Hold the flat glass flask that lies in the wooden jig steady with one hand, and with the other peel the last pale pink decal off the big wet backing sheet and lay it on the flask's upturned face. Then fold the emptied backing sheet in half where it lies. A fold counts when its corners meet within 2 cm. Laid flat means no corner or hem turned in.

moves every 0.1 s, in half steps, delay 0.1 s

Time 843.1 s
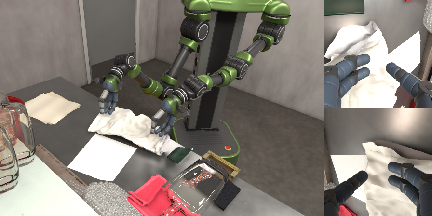C533 R451645457482585450529553580030t500476646i512523646m488523647e514664543 L507645428456581460440441446024t500521645i512480647m488480646e600613524

R497504505 L506504500
R494510508 L511508496
R491514511 L515514493
R489516512 L516516491
R489516512 L515516493
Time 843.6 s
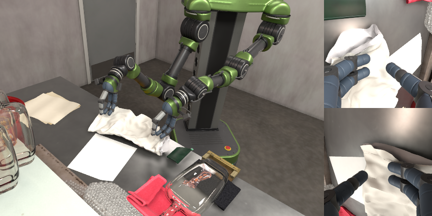C533 R450647458482585450529553580030t500476646i512523646m488523647e514664544 L508647427456581461440441446024t500521645i512480647m488480646e600613524

R490516509 L513512494
R492514509 L511514496
R492514507 L511512496
R494512506 L512512498
R494512506 L510512499
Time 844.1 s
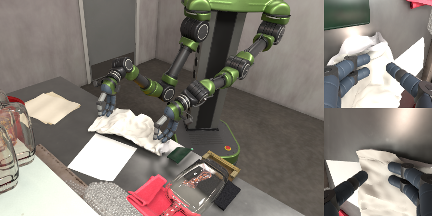C533 R448651459482585450529553580030t500476646i512523646m488523647e514665546 L510650425456581460440441446024t500521645i512480647m488480646e601612523

L509508501
hold
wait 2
R501498502
hold
hold
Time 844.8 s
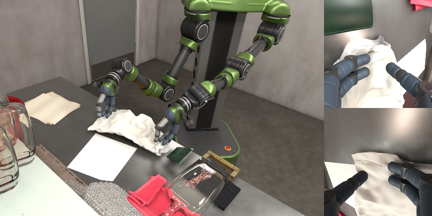C533 R447652460482585450529553580030t500476646i512523646m488523647e515666546 L511652425456581461440441446024t500521645i512480647m488480646e602613522

hold
L504496505
hold
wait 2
R501502504 L505502503
R499508504 L507508502
